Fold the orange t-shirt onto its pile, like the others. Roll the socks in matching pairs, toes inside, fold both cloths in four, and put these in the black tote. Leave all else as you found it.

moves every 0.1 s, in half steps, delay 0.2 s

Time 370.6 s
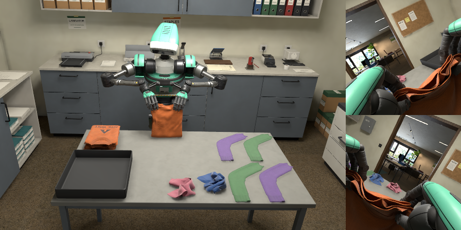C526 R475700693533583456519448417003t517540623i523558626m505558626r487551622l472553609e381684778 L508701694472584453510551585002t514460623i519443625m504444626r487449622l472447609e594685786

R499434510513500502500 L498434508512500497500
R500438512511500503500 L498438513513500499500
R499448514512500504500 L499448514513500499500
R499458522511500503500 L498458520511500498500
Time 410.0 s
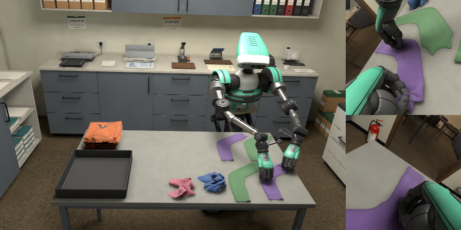C526 R634747577510599500503500400000t517550617i521559623m504560623r487563622l472565609e580688671 L669748602500600500559500581000t517454618i520440623m504439623r487437622l472435610e698696702

R499500506t499499502i500497501m500497501r500495500l500495500 L500502496m501505499e492488495
R499502506t500502500i500495500m500496500 L497502495t501487495i499513496r500503500l500502500e490488495
Rt500507498i500497499m500499500r500495500l500495500 Lm500506498l500502500
R499502503t502516494i500492497m500496499r500495500l500496500 Lt501486494i499514495r500502500l500502500
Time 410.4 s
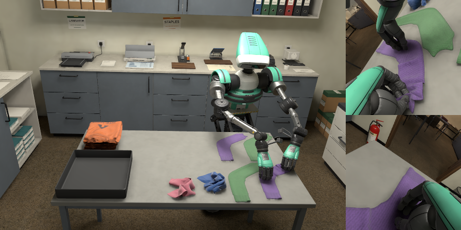C526 R634747578511599500503500400010t515535625i521561626m504559625r487559622l472561609e578688671 L668748601500600500559500581000t518453619i521440624m505441624r487441622l472439610e697693701

Rt502520492i500490496m500495498 L499502498t501485493i500515495m500506498r500502500l500502500
Rt503523489i499488495m500494497l500498500 Lm500506498
Ri499489496m500495498 Li499516495l500501500
Rt503518491m500495498 Lt501484492i498516494m500507497r500501500l500502500
